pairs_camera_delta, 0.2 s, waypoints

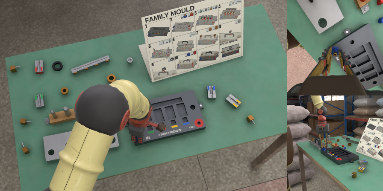R -17 152 1436, -1 41 91, 28 -88 40, 23. Base. Camera 1433, 1 -41 -91

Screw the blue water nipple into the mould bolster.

position x=+0 y=+1 z=+2 rotation rx=+0.2 ry=+0.0 rz=+0.0 grip=-9
